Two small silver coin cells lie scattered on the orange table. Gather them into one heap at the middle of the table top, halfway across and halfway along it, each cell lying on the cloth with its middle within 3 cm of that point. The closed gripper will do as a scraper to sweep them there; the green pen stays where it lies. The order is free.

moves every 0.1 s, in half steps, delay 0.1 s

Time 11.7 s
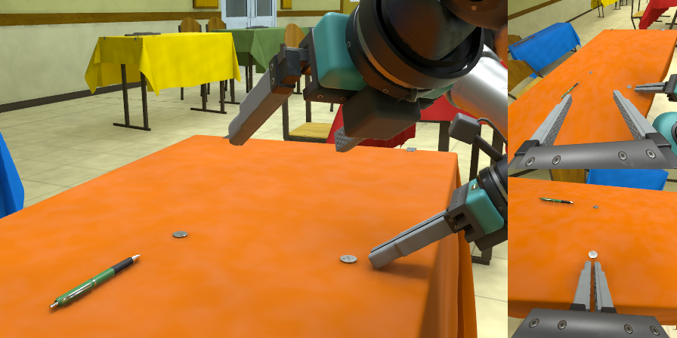C516 R533571404425558531539500592005e568514448 L506526362465552578594515532080e575542307

hold
R499500502
R498496503
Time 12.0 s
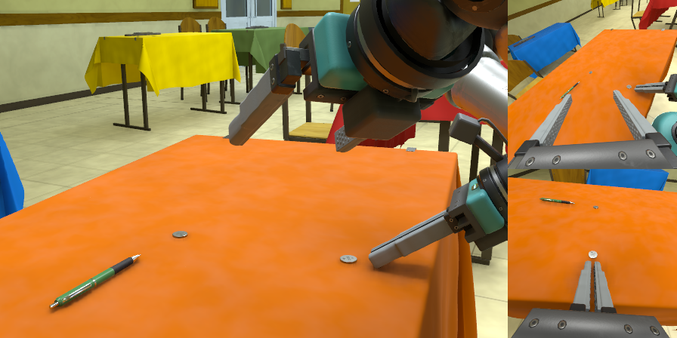C516 R533571404425558531539500592005e568514448 L506526362465552578594515532080e575542307

R488496506
R479498509
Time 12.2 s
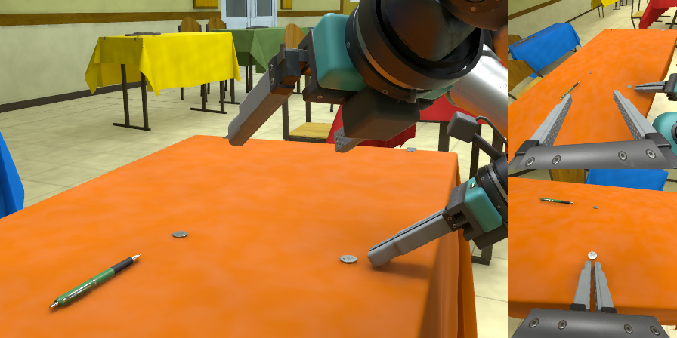C516 R533571404425559532539500592005e568513448 L506527362465552578594514532080e575542307

R472500512
R471500513
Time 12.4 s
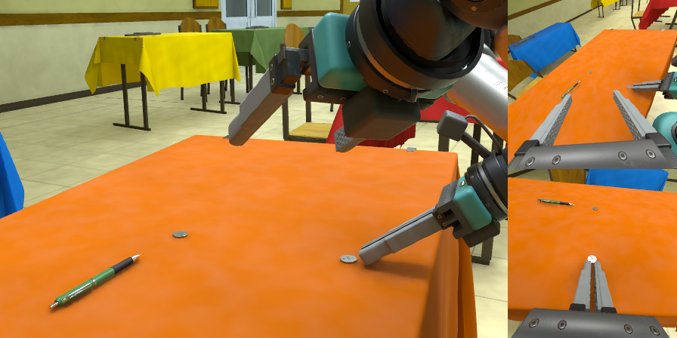C516 R530571405425559532539500592005e568512449 L506527362465552578594514532080e575542307

R464500516
R457500518
